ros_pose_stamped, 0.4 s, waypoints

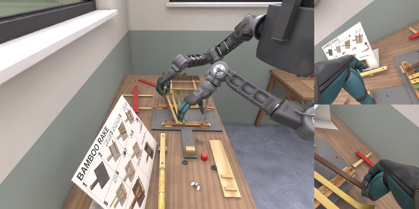R 539 -327 63, 0 -3 -100, 99 -12 1, 8, tips 15 36 124, 23 59 125, 6 59 125, -10 43 55. L 548 60 161, 0 0 -100, -100 0 0, 96, tips 15 12 123, 21 -106 124, 4 -106 125, -13 -107 122. Base. Camera 904 669 650, -26 -80 -54, -95 31 0
right_pose: {position: {x: 0.5389, y: -0.3275, z: 0.0629}, orientation: {x: 0.748, y: 0.663, z: -0.007, w: 0.010}}
right_gripper: {position: 0.0081}
right_thumb: {thumb_x: 0.0146, thumb_y: 0.0356, thumb_z: 0.1242}
right_index: {index_x: 0.0232, index_y: 0.0587, index_z: 0.1252}
right_middle: {middle_x: 0.0058, middle_y: 0.0586, middle_z: 0.1253}
right_ring: {ring_x: -0.0103, ring_y: 0.0428, ring_z: 0.0555}
left_pose: {position: {x: 0.5478, y: 0.0601, z: 0.1609}, orientation: {x: 0.707, y: -0.707, z: 0.000, w: 0.000}}
left_gripper: {position: 0.0960}
left_thumb: {thumb_x: 0.0151, thumb_y: 0.0120, thumb_z: 0.1231}
left_index: {index_x: 0.0211, index_y: -0.1057, index_z: 0.1242}
left_middle: {middle_x: 0.0040, middle_y: -0.1062, middle_z: 0.1253}
left_ring: {ring_x: -0.0126, ring_y: -0.1069, ring_z: 0.1215}
base: {forward: 0.0000, left: 0.0000, turn_left: 0.000}

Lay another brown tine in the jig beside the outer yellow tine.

right_pose: {position: {x: 0.5392, y: -0.3276, z: 0.0518}, orientation: {x: 0.745, y: 0.666, z: -0.010, w: 0.014}}
right_gripper: {position: 0.0000}
right_thumb: {thumb_x: 0.0154, thumb_y: 0.0506, thumb_z: 0.1192}
right_index: {index_x: 0.0220, index_y: 0.0511, index_z: 0.1225}
right_middle: {middle_x: 0.0063, middle_y: 0.0520, middle_z: 0.1223}
right_ring: {ring_x: -0.0103, ring_y: 0.0428, ring_z: 0.0554}
left_pose: {position: {x: 0.5479, y: 0.0602, z: 0.1610}, orientation: {x: 0.707, y: -0.707, z: 0.000, w: 0.000}}
